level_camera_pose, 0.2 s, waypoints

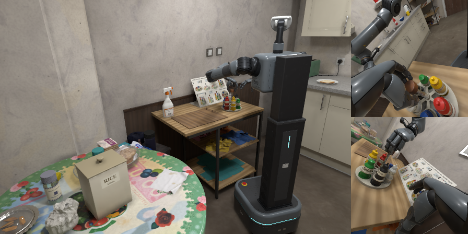R 689 627 2228, -29 96 1, -96 -29 6, 96, tips 17 -13 122, 29 106 123, 6 107 125, -18 107 121. L 498 577 2057, -1 100 0, -100 -1 4, 41, tips 18 -18 123, 26 -76 124, 6 -75 125, -13 -42 59. Base. Camera 762, -2 37 93, 100 5 0
R672657807471596501404471506096t500500500i500500500m500500500r500500500 L625644764499600500400499504041t500500500i500500500m500500500r500500500 B500500500

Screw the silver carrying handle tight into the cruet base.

R672657807471596501404471506095t500500501 L625644764500600501409500458045t499501500i500498501m500498500r500501505
